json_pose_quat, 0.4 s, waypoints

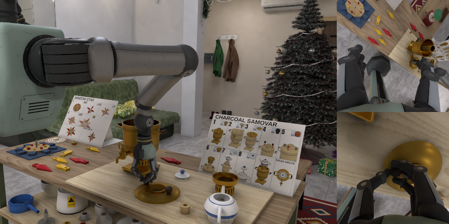R 486 -138 58, 0 -2 -100, 43 -90 2, 20, tips 0 -13 144, 23 5 142, 0 25 148, -23 4 142. L 357 347 530, 43 -6 -90, 52 -80 30, 126, tips 0 76 145, 23 -74 147, 0 -74 147, -23 -74 147. Base. Camera -381 -818 536, 82 54 -19, 55 -83 1
{"right": {"position": [0.486, -0.138, 0.058], "rotation": [0.011, 0.975, 0.221, 0.000], "gripper": 0.020, "thumb": [0.000, -0.013, 0.144], "index": [0.023, 0.005, 0.142], "middle": [0.000, 0.025, 0.148], "ring": [-0.023, 0.004, 0.142]}, "left": {"position": [0.357, 0.347, 0.530], "rotation": [0.099, 0.927, 0.301, 0.199], "gripper": 0.126, "thumb": [0.000, 0.076, 0.145], "index": [0.023, -0.074, 0.147], "middle": [0.000, -0.074, 0.147], "ring": [-0.023, -0.074, 0.147]}, "base": [0.000, 0.000, 0.000]}

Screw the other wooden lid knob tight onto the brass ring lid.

{"right": {"position": [0.491, -0.138, 0.057], "rotation": [0.010, 0.990, -0.143, 0.002], "gripper": 0.005, "thumb": [0.000, 0.009, 0.132], "index": [0.023, 0.001, 0.140], "middle": [0.000, -0.003, 0.138], "ring": [-0.023, 0.000, 0.141]}, "left": {"rotation": [0.099, 0.927, 0.301, 0.200]}, "base": [0.000, 0.000, 0.001]}
